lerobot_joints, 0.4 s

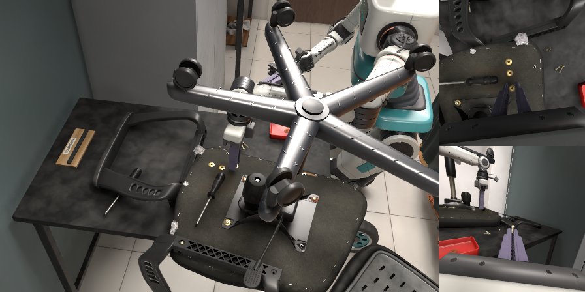R joints 21 16 -64 101 -36 -12 -119, 453 169 828, 58 81 0, 81 -58 0, 4. L joints 96 73 -94 75 88 -90 -5, 467 559 857, 3 6 -100, -10 -99 -6, 18. Torso joints 274. Base. Camera 338 1448 1845, 13 -69 -72, -98 -21 2
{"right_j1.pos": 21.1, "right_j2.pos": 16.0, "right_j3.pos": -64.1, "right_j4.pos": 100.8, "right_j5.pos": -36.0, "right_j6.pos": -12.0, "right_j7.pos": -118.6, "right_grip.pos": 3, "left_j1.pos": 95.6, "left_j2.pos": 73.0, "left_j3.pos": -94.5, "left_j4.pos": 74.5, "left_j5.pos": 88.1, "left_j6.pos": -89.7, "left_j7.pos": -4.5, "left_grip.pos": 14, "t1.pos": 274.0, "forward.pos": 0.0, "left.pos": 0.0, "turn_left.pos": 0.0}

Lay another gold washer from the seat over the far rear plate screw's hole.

{"right_j1.pos": 21.1, "right_j2.pos": 15.9, "right_j3.pos": -64.1, "right_j4.pos": 100.8, "right_j5.pos": -36.0, "right_j6.pos": -12.0, "right_j7.pos": -118.6, "right_grip.pos": 0, "left_j1.pos": 95.2, "left_j2.pos": 89.2, "left_j3.pos": -91.4, "left_j4.pos": 92.6, "left_j5.pos": 91.6, "left_j6.pos": -82.7, "left_j7.pos": 9.3, "left_grip.pos": 10, "t1.pos": 274.0, "forward.pos": 0.0, "left.pos": 0.0, "turn_left.pos": 0.0}
